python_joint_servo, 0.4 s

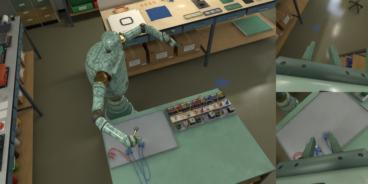R joints 91 82 -92 60 -96 122 -152, 380 -555 190, -1 59 -81, 100 0 -1, 40. L joints 81 64 -70 110 78 -112 114, 550 426 261, 56 45 -69, 61 -79 -2, 40. Torso joints 389. Base. Camera 702 -1283 1640, -22 61 -77, 97 23 -9
right.servo_j([1.589, 1.424, -1.606, 1.055, -1.677, 2.127, -2.659])
right.gripper.move(0.040)
left.servo_j([1.409, 1.117, -1.214, 1.915, 1.355, -1.951, 1.983])
left.gripper.move(0.040)
torso.move(0.389)
base.move(0.000, 0.000, 0.000)

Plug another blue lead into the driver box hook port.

right.servo_j([1.589, 1.424, -1.606, 1.053, -1.676, 2.127, -2.661])
left.servo_j([1.410, 1.117, -1.214, 1.916, 1.356, -1.954, 1.985])
base.move(0.000, -0.006, 0.015)
